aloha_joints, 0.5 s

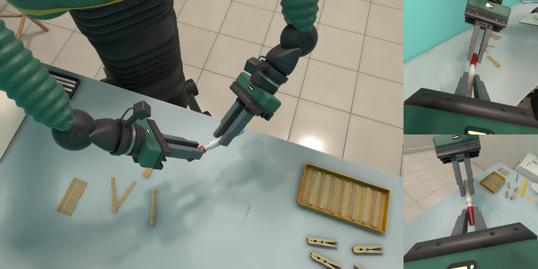R joints 20 56 22 93 60 36 20, 610 -37 128, 29 72 -63, 91 0 41, 17. L joints 19 58 20 89 59 42 24, 611 35 129, 24 -76 -60, -93 0 -37, 16. Torso joints 622. Camera 813 -120 747, -34 17 -92, 46 89 -1
[0.325, 1.008, 0.357, 1.545, 1.024, 0.735, 0.412, 0.15, 0.341, 0.970, 0.391, 1.617, 1.047, 0.634, 0.353, 0.15, 0.622]

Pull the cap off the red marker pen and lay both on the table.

[0.327, 1.007, 0.360, 1.550, 1.029, 0.729, 0.408, 0.00, 0.351, 0.965, 0.332, 1.576, 0.985, 0.722, 0.432, 0.00, 0.622]
